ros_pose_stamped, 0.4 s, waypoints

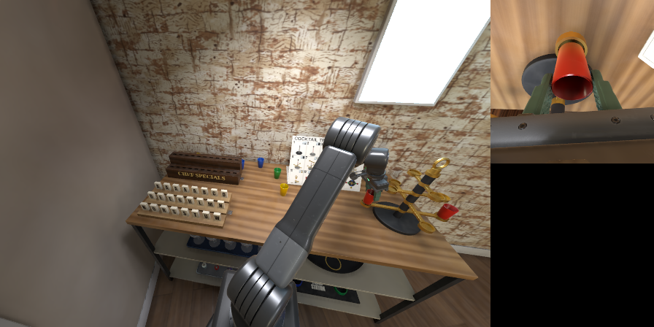R 555 -508 911, 5 -33 -94, 98 17 -1, 46. Base. Head 9 36. Camera -81 11 1487, 80 12 -58, 15 -99 0
pose: {position: {x: 0.5546, y: -0.5081, z: 0.9112}, orientation: {x: 0.633, y: 0.755, z: -0.114, w: 0.128}}
gripper: {position: 0.0459}
base: {forward: 0.0000, left: 0.0000, turn_left: 0.000}
head: {pan: 0.149, tilt: 0.620}

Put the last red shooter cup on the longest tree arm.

pose: {position: {x: 0.5552, y: -0.5081, z: 0.9023}, orientation: {x: 0.633, y: 0.756, z: -0.113, w: 0.128}}
gripper: {position: 0.0409}
base: {forward: 0.0000, left: 0.0001, turn_left: 0.000}
